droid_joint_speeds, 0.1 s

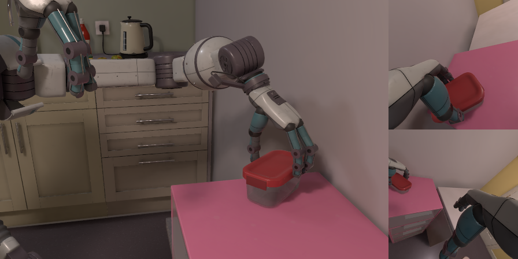R joints 155 37 -77 113 -93 100 -104, 636 -34 1206, 0 0 -100, 100 0 0, 119, tips 21 -14 152, 30 130 154, 6 130 155. L joints 118 61 -67 97 70 -70 28, 854 357 961, 5 -3 -100, -99 13 -5, 90, tips 21 -4 153, 30 -115 155, 6 -115 154. Torso joints 274. Camera 1116 -367 1334, -52 77 -37, 83 56 1

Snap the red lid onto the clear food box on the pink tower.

[0.00, -0.01, 0.00, 0.00, 0.00, 0.00, 0.01, 0.00, 0.000, 0.000, 0.000, 0.000, 0.000, 0.000, 0.000, 0.000, 0.000, 0.01, -0.03, -0.03, -0.02, -0.03, -0.08, -0.03, 0.37, 0.000, 0.000, 0.000, 0.000, 0.000, 0.000, 0.000, 0.000, 0.000, 0.000]
